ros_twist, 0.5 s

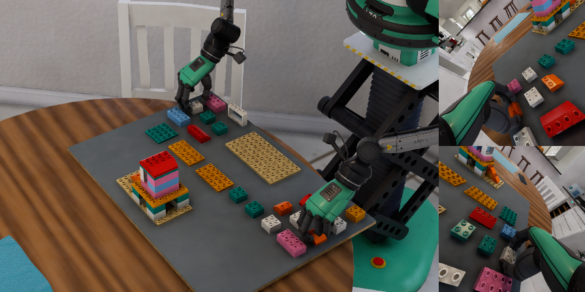R 481 -272 33, 0 0 -100, 100 -7 0, 29, tips 15 25 124, 23 69 125, 6 69 125, -10 40 66, -21 39 59. L 535 289 34, 0 0 -100, -100 5 0, 26, tips 15 -27 124, 24 -69 125, 6 -69 125, -10 -40 64, -21 -39 57. Base. Camera 1376 1079 1162, -46 -64 -62, -81 58 1

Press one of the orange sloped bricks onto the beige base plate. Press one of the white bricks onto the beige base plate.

right_twist: {linear: {x: -0.020, y: 0.076, z: 0.097}, angular: {x: 0.00, y: 0.00, z: 0.02}}
right_gripper: {position: 0.011}
right_thumb: {thumb_x: 0.003, thumb_y: 0.035, thumb_z: -0.016}
right_index: {index_x: -0.002, index_y: -0.024, index_z: -0.009}
right_middle: {middle_x: 0.000, middle_y: -0.020, middle_z: -0.009}
right_ring: {ring_x: 0.000, ring_y: 0.000, ring_z: -0.007}
right_little: {little_x: 0.002, little_y: 0.002, little_z: -0.005}
left_twist: {linear: {x: -0.036, y: -0.108, z: 0.090}, angular: {x: 0.00, y: 0.00, z: 0.03}}
left_gripper: {position: 0.011}
left_thumb: {thumb_x: -0.001, thumb_y: 0.012, thumb_z: 0.007}
left_index: {index_x: -0.001, index_y: -0.003, index_z: 0.003}
left_middle: {middle_x: -0.001, middle_y: -0.001, middle_z: 0.003}
left_ring: {ring_x: 0.000, ring_y: 0.000, ring_z: -0.008}
left_little: {little_x: -0.001, little_y: -0.002, little_z: -0.006}
cmd_vel: {linear: {x: 0.000, y: 0.000}, angular: {z: 0.000}}
